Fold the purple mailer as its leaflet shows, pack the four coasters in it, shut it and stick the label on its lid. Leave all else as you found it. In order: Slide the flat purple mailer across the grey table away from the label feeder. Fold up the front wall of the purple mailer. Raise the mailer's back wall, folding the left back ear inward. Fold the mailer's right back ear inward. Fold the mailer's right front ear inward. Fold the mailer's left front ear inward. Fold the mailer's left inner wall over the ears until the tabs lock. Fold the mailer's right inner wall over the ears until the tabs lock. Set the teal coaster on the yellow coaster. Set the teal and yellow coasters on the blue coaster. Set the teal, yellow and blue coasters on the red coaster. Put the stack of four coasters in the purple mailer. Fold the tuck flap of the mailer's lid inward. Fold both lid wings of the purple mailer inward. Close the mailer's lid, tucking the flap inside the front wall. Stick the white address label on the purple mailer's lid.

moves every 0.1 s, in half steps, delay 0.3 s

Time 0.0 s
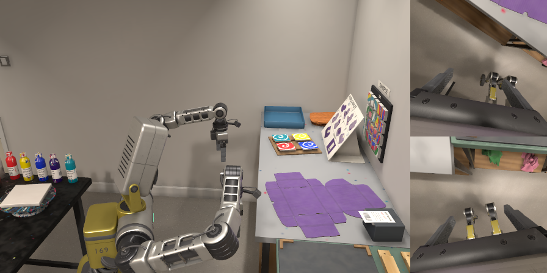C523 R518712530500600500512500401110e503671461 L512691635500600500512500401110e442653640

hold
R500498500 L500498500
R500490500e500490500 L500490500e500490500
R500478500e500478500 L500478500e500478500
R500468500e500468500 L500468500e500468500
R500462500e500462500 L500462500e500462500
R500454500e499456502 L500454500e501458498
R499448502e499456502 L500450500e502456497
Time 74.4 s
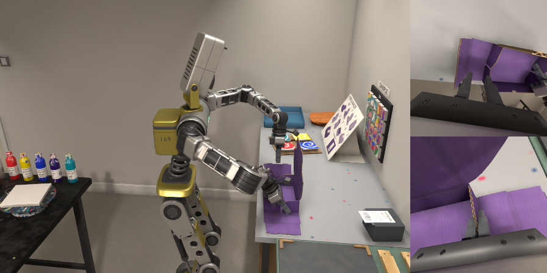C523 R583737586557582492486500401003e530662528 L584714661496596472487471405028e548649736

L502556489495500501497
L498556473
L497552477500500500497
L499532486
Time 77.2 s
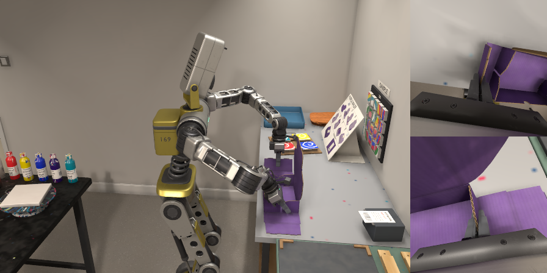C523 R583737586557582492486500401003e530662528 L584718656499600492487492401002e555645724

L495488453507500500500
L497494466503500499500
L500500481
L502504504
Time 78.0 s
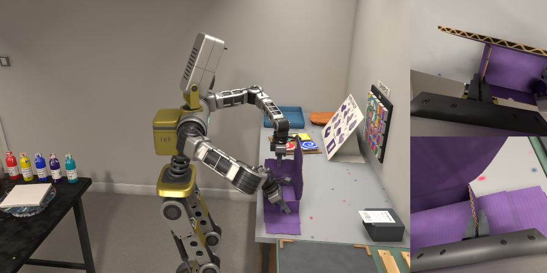C523 R583737586557582492486500401003e530662528 L583713647501600504487504401005e560642711

L513472575466500506500
L513482587464500506500
L514504585467500504497
L511524564476500502500
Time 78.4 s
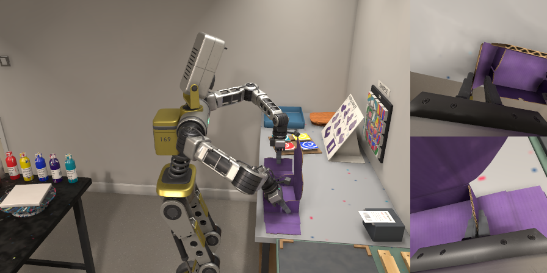C523 R583737586557582492486500401003e530662528 L585711660499600490487490401025e553642728

L508534542485500502497
L505528519492500502500
L505514508496500502497
hold
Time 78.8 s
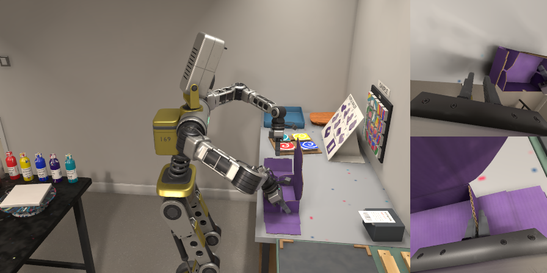C523 R583737586557582492486500401003e530662528 L586714675497596471487471405019e542648744

L502502501500500500497
hold
L501502498500500500497
hold
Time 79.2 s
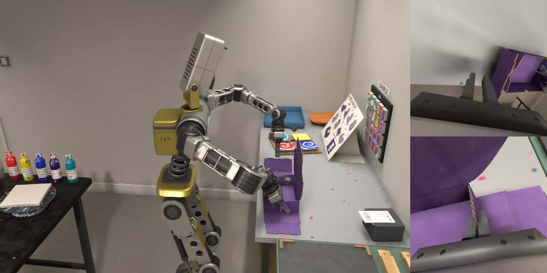C523 R583737586557582492486500401003e530662528 L587716676496595469487469406013e541649744

L501500498500500500497
hold
L502506497500500500495
L501536479497500501500
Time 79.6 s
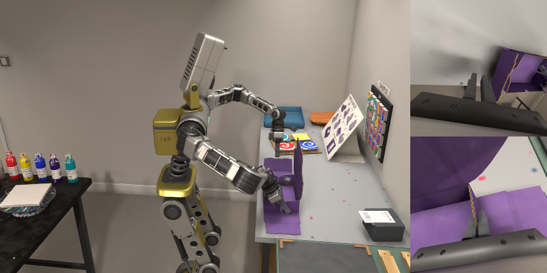C523 R583737586557582492486500401003e530662528 L587716676496595469487469406005e541649745

L497566461495500501500e522522476
L495574446493500503500
L495564439492500502500
L493536445
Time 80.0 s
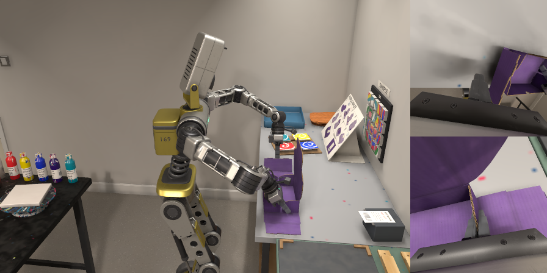C523 R583737586557582492486500401003e530662528 L586723672496594467487467407000e543652742

L494506452
L497482459
L498470464500500500520
L498472473
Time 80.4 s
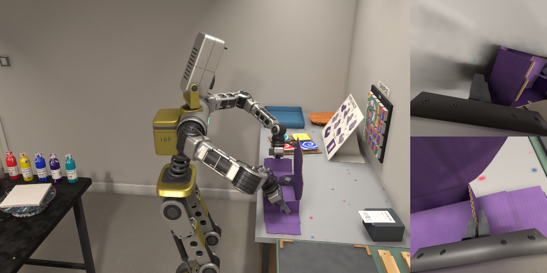C523 R583737586557582492486500401003e530662528 L585731660495593463487463408000e548657735

L498478480500500500532
L500478484497500501500
L500478484495500501518
L498480480492500502500
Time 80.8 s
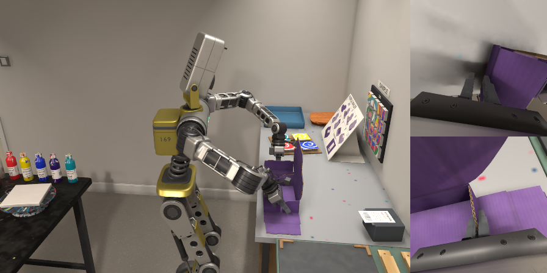C523 R583737586557582492486500401003e530662528 L584726654495593464487463408044e550655733

L497480470486500501500
L495488457477500503500
L495498446472502504496e501520494
L491504441479502504500
